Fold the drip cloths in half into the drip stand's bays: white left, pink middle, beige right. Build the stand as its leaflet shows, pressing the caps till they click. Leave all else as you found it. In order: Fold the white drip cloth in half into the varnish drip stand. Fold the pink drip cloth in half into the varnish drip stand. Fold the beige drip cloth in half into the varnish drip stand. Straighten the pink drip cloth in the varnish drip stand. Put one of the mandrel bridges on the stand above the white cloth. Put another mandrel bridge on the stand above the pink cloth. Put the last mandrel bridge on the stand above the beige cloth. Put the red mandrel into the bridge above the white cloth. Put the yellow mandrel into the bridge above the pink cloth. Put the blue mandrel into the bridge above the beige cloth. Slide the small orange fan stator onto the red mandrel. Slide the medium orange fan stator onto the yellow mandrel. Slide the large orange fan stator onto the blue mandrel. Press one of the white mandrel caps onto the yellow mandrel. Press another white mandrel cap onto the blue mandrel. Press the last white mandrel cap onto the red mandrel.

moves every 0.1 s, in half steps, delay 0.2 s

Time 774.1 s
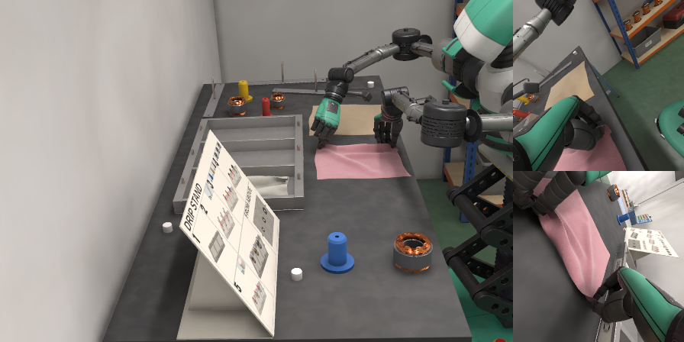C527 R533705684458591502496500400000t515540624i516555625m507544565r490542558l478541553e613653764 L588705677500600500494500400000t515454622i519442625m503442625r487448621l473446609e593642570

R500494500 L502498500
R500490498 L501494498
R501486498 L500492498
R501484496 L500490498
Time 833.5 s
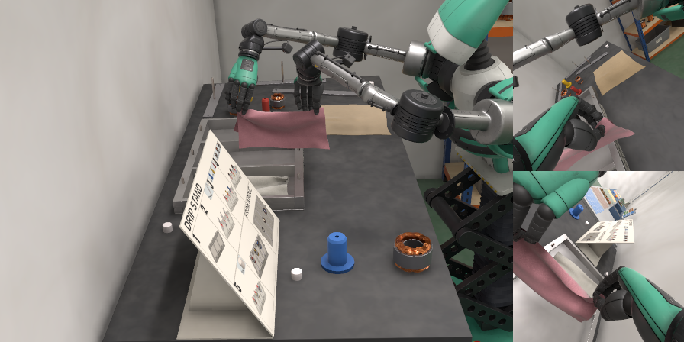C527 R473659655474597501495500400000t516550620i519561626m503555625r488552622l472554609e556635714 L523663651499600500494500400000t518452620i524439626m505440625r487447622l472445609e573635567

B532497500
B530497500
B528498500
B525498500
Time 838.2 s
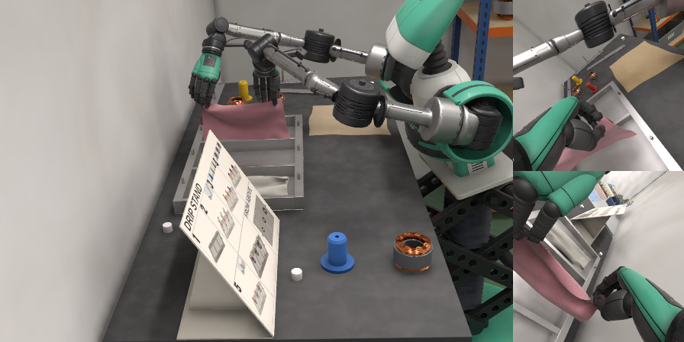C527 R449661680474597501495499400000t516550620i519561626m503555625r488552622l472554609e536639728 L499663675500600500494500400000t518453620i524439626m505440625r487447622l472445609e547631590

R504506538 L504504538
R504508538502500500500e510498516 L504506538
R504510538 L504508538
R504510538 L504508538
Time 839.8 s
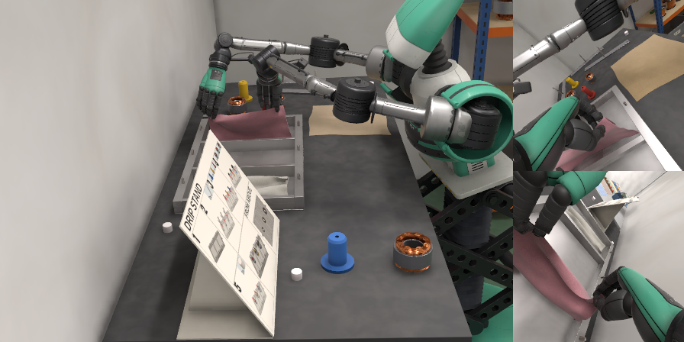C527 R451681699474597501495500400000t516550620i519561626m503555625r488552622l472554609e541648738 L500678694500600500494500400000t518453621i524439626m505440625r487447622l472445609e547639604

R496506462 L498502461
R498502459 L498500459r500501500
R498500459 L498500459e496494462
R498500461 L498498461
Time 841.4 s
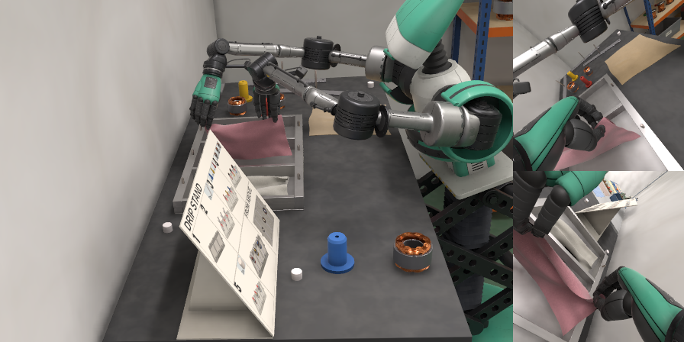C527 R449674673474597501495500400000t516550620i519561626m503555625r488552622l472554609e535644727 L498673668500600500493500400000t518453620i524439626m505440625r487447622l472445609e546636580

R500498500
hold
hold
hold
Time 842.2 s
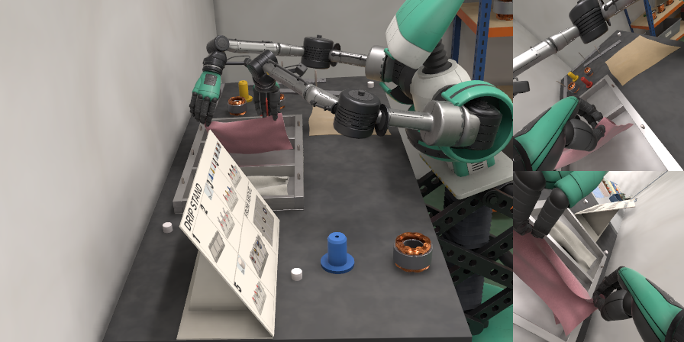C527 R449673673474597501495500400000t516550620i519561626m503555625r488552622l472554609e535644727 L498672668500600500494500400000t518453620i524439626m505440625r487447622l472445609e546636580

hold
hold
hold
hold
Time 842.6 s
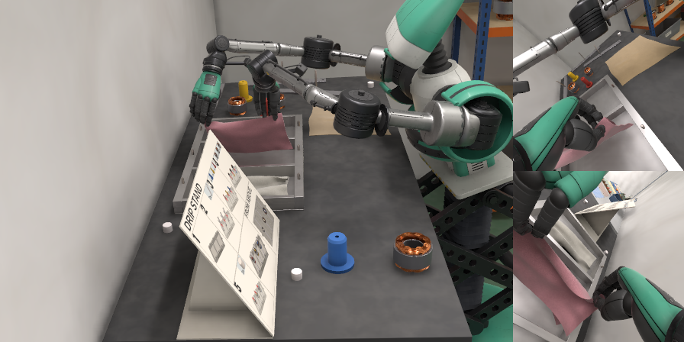C527 R449673673474597501495500400000t516550620i519561626m503555625r488552622l472554609e535644727 L498672668500600500494500400000t518453620i524439626m505440625r487447622l472445609e546636580

hold
hold
hold
hold
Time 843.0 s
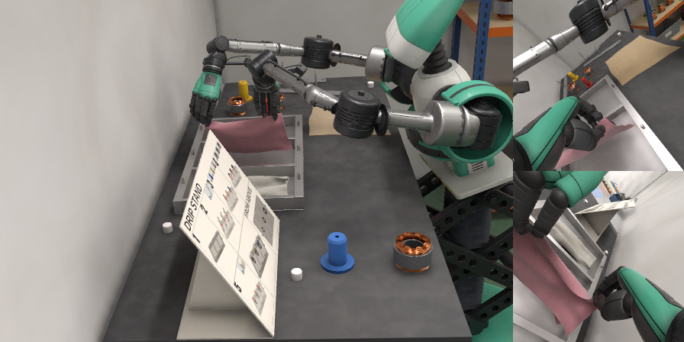C527 R449674673474597501495500400000t516550620i519561626m503555625r488552622l472554609e535644727 L498672668500600500494500400000t518453620i524439626m505440625r487447622l472445609e546636580

hold
hold
hold
hold
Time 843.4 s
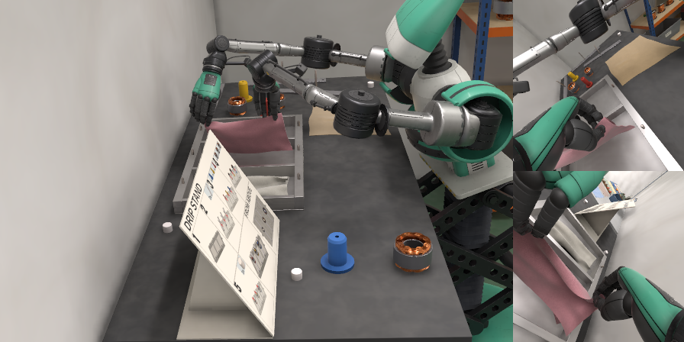C527 R449674673474597501495500400000t516550620i519561626m503555625r488552622l472554609e535644727 L498672668500600500494500400000t518453620i524439626m505440625r487447622l472445609e546636580

hold
hold
L501500506
L501500512
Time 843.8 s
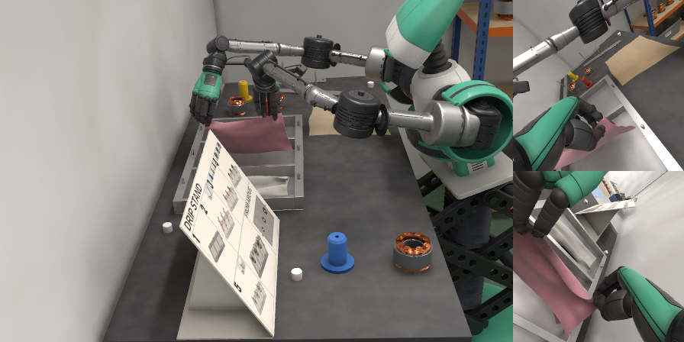C527 R449674673474597501495500400000t516550620i519561626m503555625r488552622l472554609e535644727 L498672668500600500494500400000t518453620i524439626m505440625r487447622l472445609e546636580

R500500502 L501500520
R499502504 L502500524
R499502504498500500500 L503502526
R500504502 L505504526500498502500
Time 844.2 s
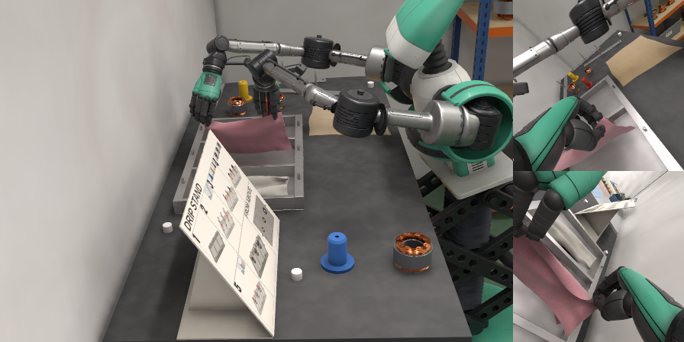C527 R449674673474597501495500400000t516550620i519561626m503555625r488552622l472554609e535644727 L498672671500600500493500400000t518453620i524439626m505440625r487447622l472445609e545636584

R500506502 L503506526
R500508502 L502508524
R501512504e501498506 L501514520
R500518502 L502520516
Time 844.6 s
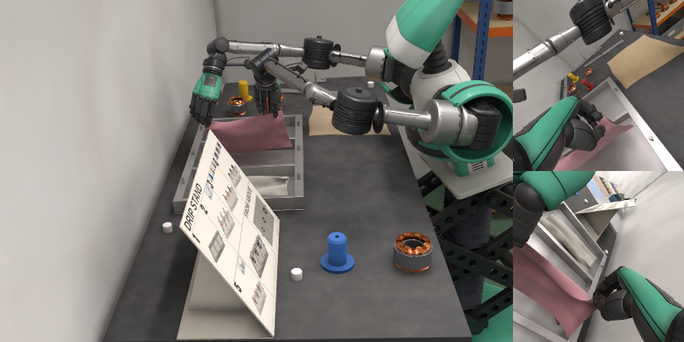C527 R449675674474597501495499400000t516550620i519561626m503555625r488552622l472554609e535645728 L499674677500600500494500400000t518453620i524439626m505440625r487447622l472445609e545637588

R500522502 L502524508
R500522500 L502522501
R500520498 L502520493e499502490
R501518496 L500514484
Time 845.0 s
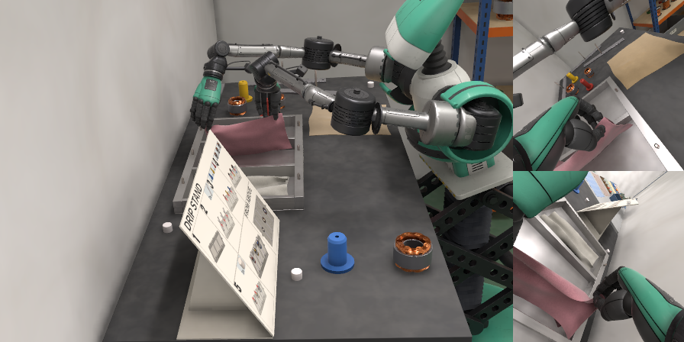C527 R449678674474597501495499400000t516550620i519561626m503555625r488552622l472554609e535645729 L499677679499600500494500400000t518453621i524439626m505440625r487447622l472445609e545639589

R501516496 L500510477
R500516494 L502512477
R500516494 L500514477
R502518491 L501516479
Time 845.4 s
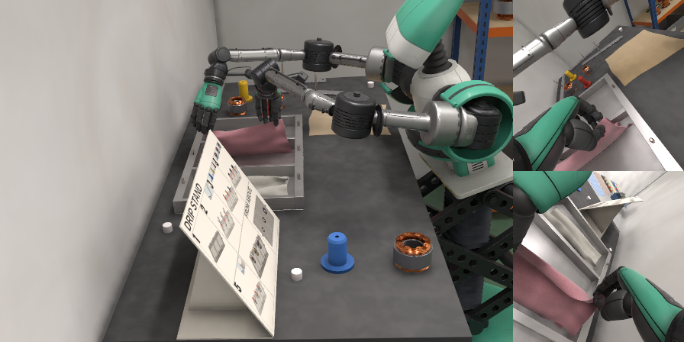C527 R449683674474597501495499400000t516550620i519561626m503555624r488552622l472554609e536647729 L499681677499600500494500400000t518453621i524439626m505440625r487447622l472445609e545640586

R502518493 L501516479
R502516491 L501518481
R500516492 L499520482
R501518489 L500520484
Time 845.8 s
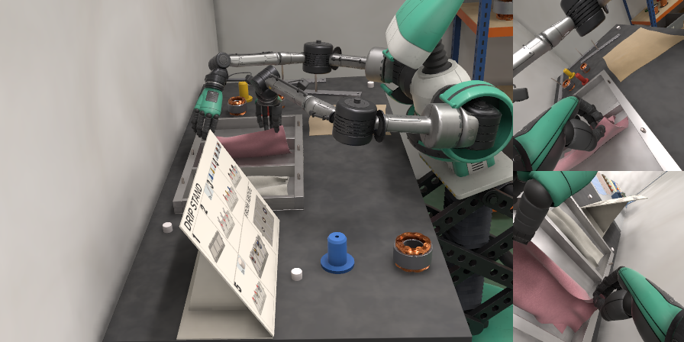C527 R449687672474597501495499400000t516550620i519561626m503555624r488552622l472554609e535649729 L499685672499600500494500400000t518453621i524439626m505440625r487447622l472445609e544642581

R502518491 L502520483
R502516491 L502518483
R502516491 L501518481
R501516489 L502520483e500506485
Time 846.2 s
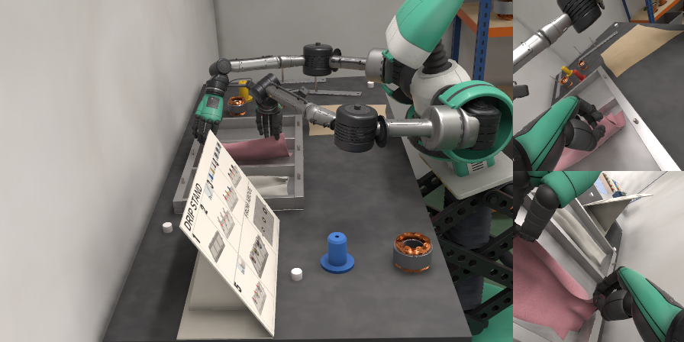C527 R449691670474597501495499400000t516550620i519561626m503555624r488552622l472554609e535650729 L499689668499600500494500400000t518453621i524439626m505440625r487447622l472445609e545644577

R501516489 L502522483e500506485
R502518491 L502520483e500508485
R502516491 L502518483e502506485
R501516489 L501518481
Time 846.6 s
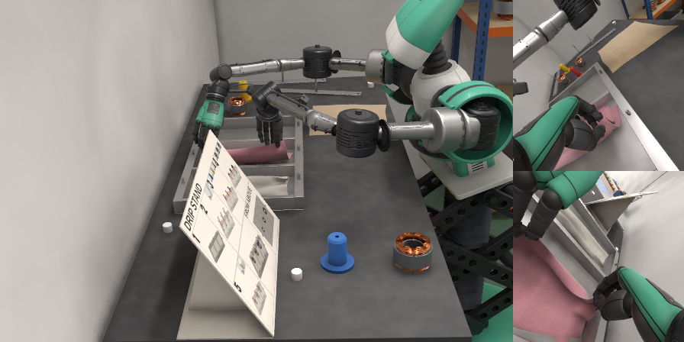C527 R449694668474597501495499400000t516550620i519561626m503555624r488552622l472554609e535652728 L499694664499600500494500400000t518453621i524439626m505440625r487447622l472445609e545646574

R503516487 L501520481
R503518489 L502520483
R501516487 L502518483
R501514487 L504518483
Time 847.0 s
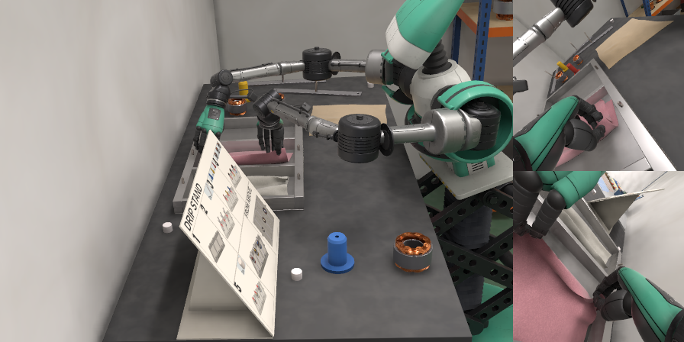C527 R450698666474597501495499400000t516550620i519561626m503555624r488552622l472554609e535654728 L499698661499600500494500400000t518453621i524439626m505440625r487447622l472445609e546648570

R502514485 L503518481
R502516483 L501516481
R502514485 L500512484
R501510489 L501508487
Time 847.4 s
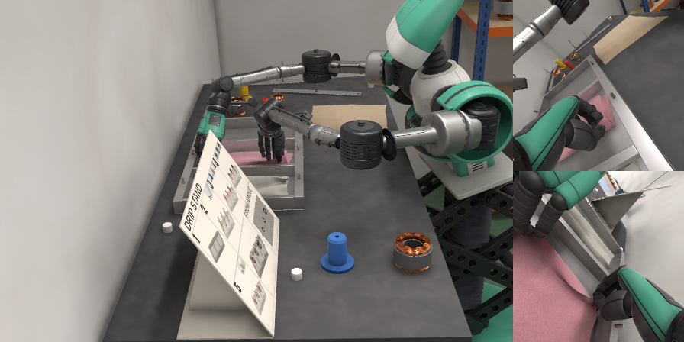C527 R450701663474597501495499400000t516550620i519561626m503555624r488552622l472554609e534655727 L500702657499600500494500400000t518453621i524439626m505440625r487447622l472445609e546650566

R500504494e497494497
L501504498
hold
hold
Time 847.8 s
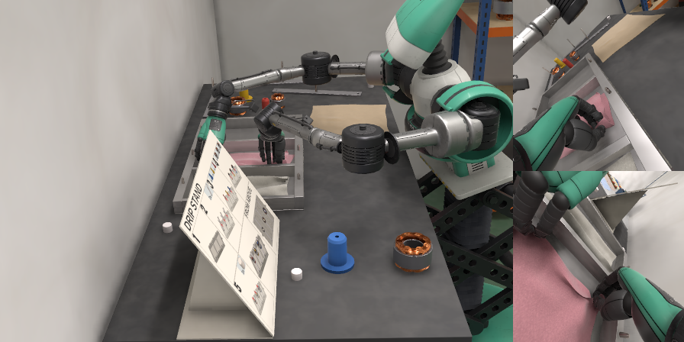C527 R450704660474597501495499400000t516550620i519561626m503555624r488552622l472554609e534656725 L500704654499600501494501400000t518453621i524439626m505441625r487447622l472445609e547651564

L500502500
hold
R498500500
hold
R498500500
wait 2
R500496502 L501498504
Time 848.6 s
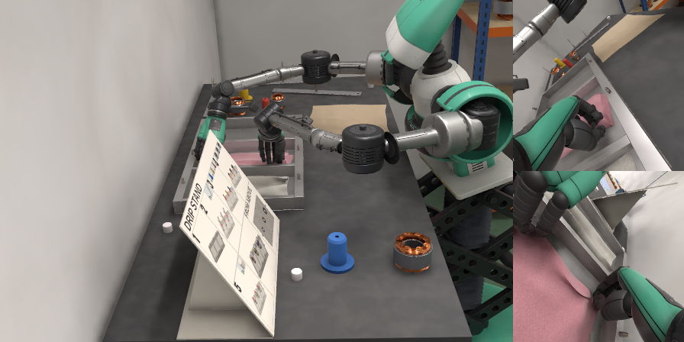C527 R450704660474597501495499400000t516550620i519561626m503555624r488552622l472554609e534655725 L500704654499600501494501400000t518453621i524439626m505441625r487447622l472445609e547651564

R500492508 L500492508498500499500
R502486514i501477491 L500482515
R503480518 L501476520
R503478518t502521488 L502474522e496482517
R502480516m501493496r500499500 L499474521e495482520
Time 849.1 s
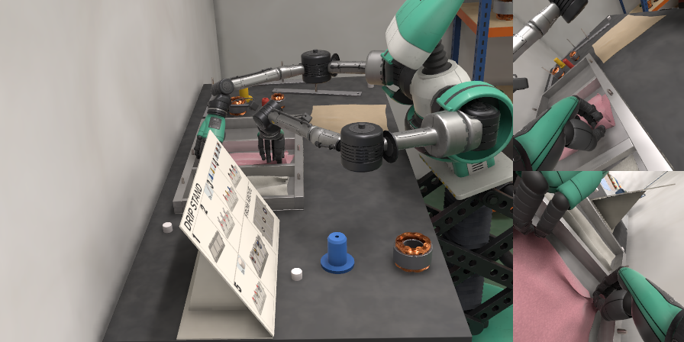C527 R450702662474597501495499400000t517550620i520561626m503555625r488552622l472554609e534655726 L499702656500600500494500400000t518453621i524439626m505440625r487447622l472445609e546650566

R502482516 L499474521e495486522
R503482518502500500500t501521488 L499476521e497488519
R501480518 L497474521
R501482518 L499476521
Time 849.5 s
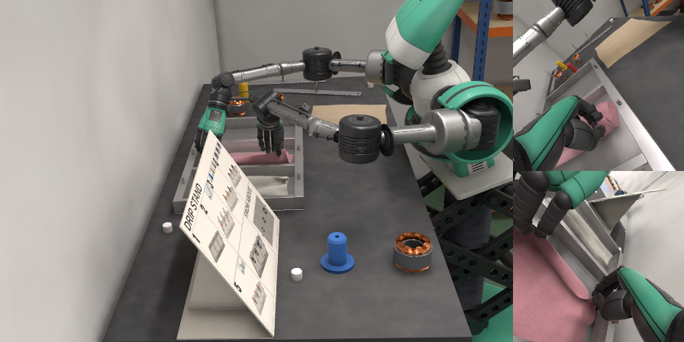C527 R450698666474597501495499400000t518550620i522560626m504554624r488551622l472554609e535653729 L499696661500600500494500400000t518453621i524439626m505440625r487447622l472445609e545646571

R498480517 L497474521
R498482517 L499476521
R496482517 L499476521
R496482517 L497476521
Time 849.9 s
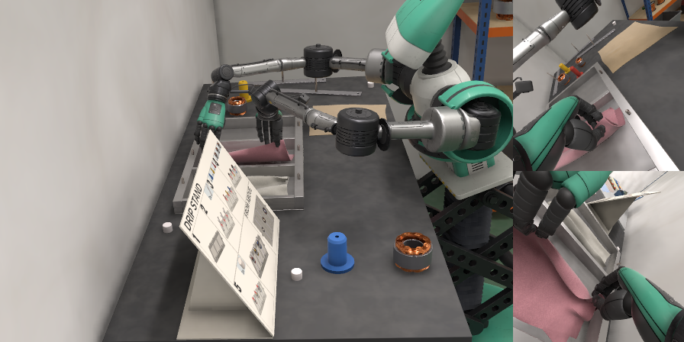C527 R450694670474597501495500400000t518550620i522560626m504554624r488551622l472554609e536652730 L499692665500600499494499400000t518453621i524439626m505440625r487447622l472445609e545645575

R496482517 L497476521
R496484517 L499476521
R498484517 L497476521
R498484515 L498476523
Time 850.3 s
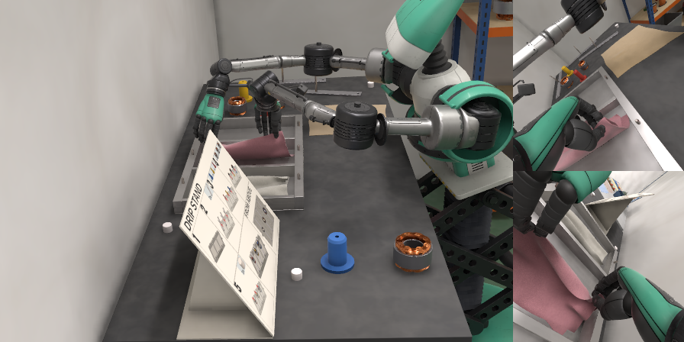C527 R449690674474597501495500400000t518550620i522560626m504554624r488551622l472554609e536650730 L498686670500600499494499400000t518453621i524439626m505440625r487447622l472445609e544642581

R498484515 L498478523
R498484515 L500478523
R498484515 L498478523
R498486515 L498478523
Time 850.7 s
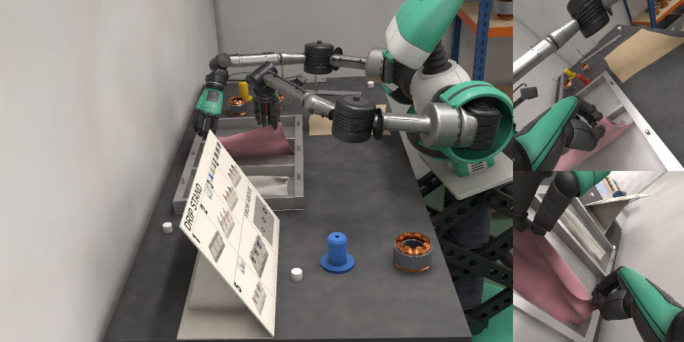C527 R449687677474597501495500400000t518550620i522560626m504554624r488551622l472554609e536649731 L497681675500600499494499400000t518453621i524439626m505440625r487447622l472445609e544640587

R499488513 L501482518e502486524
R498492509 L499488513e503486518
L500494506
R500498500 L500498502
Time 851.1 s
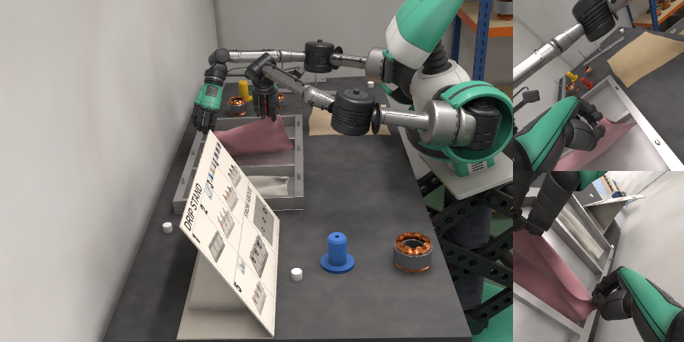C527 R448684680474597501495500400000t518550620i522560626m504554624r488551622l472554609e536649731 L497677679500600499494499400000t518453621i524439626m505440625r487447622l472445609e545639591

hold
hold
hold
hold
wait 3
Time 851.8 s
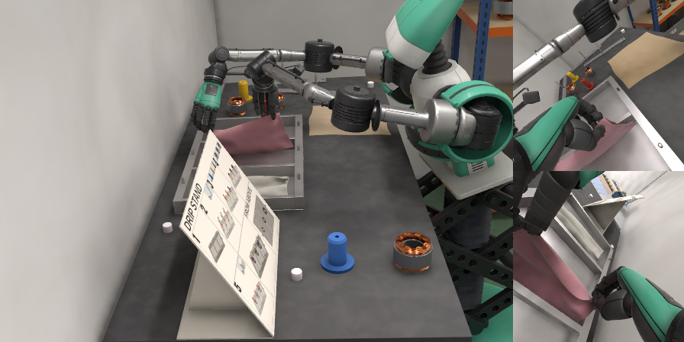C527 R448684680474597501495500400000t518550620i522560626m504554624r488551622l472554609e536648731 L497677680500600500494500400000t518453621i524439626m505440625r487447622l472445609e545638592

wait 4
R502502500 L501504498
R503504497 L500508494500502500500
R503506495 L499512488
R502508493 L499514482
R502510491 L500512477
R500510492 L500510477
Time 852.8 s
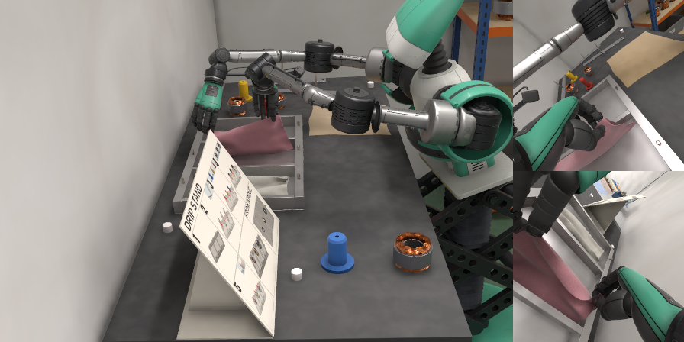C527 R448685680474597501495500400000t518550620i522560626m504554624r488551622l472554609e537649731 L497678679500600500494500400000t518453621i524439626m505440625r487447622l472445609e545639591

R502510491 L500508477
R502510491 L500510477
R502510491 L500510475
R502510491 L502510477
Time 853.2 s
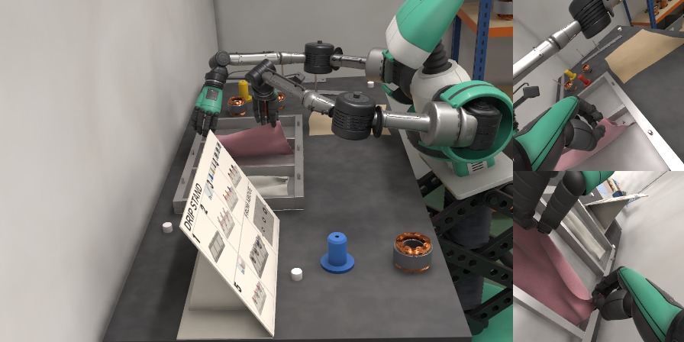C527 R449687678474597501495500400000t518550620i522560626m504554624r488551622l472554609e536650731 L497681673500600500494500400000t518453621i524439626m505440625r487447622l472445609e544640584

R504510491 L502510477
R503510489 L502512477
R503510489 L501514479
R503512489500498500500e500498500 L501516481
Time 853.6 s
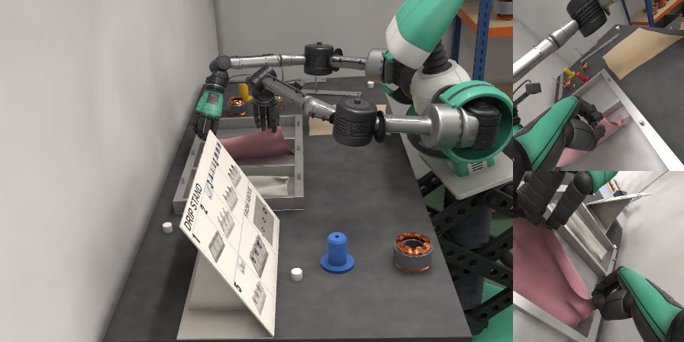C527 R449690676474597501495500400000t518550620i522560626m504554624r488551622l472554609e536651731 L497684668500600500494500400000t518453621i524439626m505440625r487447622l472445609e545642579

R501514489 L502518483e503504481
R499512490 L502518483e502506483
R501512489 L502516483e502506483
R504514491 L502520483e502508483
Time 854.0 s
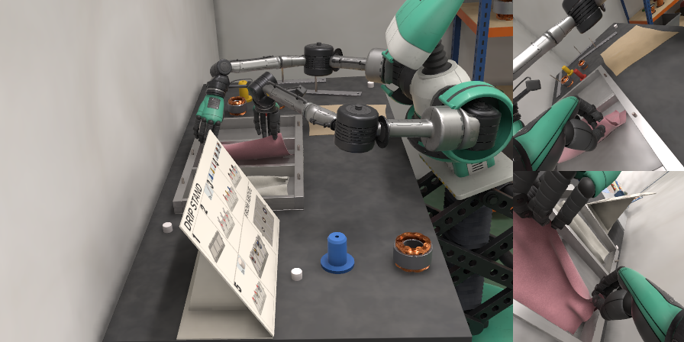C527 R449693673474597501496500400000t518550620i522560626m504554624r488551622l472554609e536651730 L497687664500600500494500400000t518453621i524439626m505440625r487447622l472445609e545643575

R501514489 L502520483e502508485
R501512489 L502520485e502510485
R503512489 L502518483e502510485
R503514489 L502520485e502510485
